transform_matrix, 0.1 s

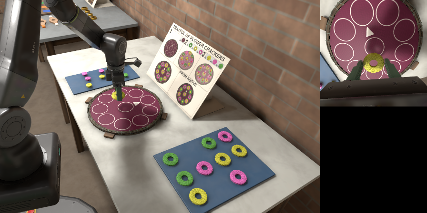R 417 277 88, 0 -1 -100, 0 -100 1, 57. Base. Camera 331 -606 739, 23 74 -63, 96 -26 4
matrix: 1.000 0.000 0.003 0.417 0.000 -1.000 -0.006 0.277 0.003 0.006 -1.000 0.088; gripper: 0.057
base: 0.000 0.000 0.000

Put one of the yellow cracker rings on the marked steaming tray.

matrix: 1.000 0.000 -0.001 0.386 0.000 -1.000 -0.001 0.318 -0.001 0.001 -1.000 0.077; gripper: 0.055
